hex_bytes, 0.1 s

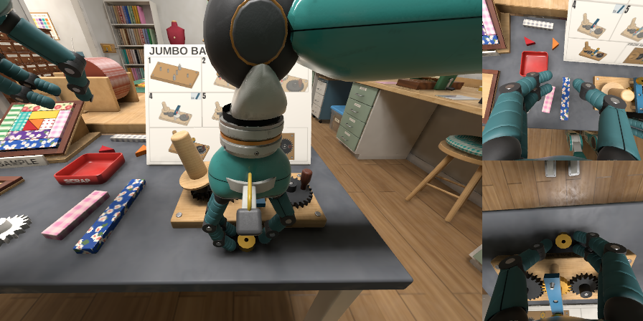R 9 226 156, 0 100 0, -100 0 0, 32, tips 0 -25 146, 12 24 147, -12 23 146. L -245 47 252, -1 81 59, 100 -1 2, 31, tips 0 24 145, 12 -24 147, -12 -24 147. Base. Head 0 32. Camera 251, 0 53 85, 100 0 0

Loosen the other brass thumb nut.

8277F278B7E47FC912BEC800800800800800800800800800800800800800800800C06800800800800800800800800800800800800800800
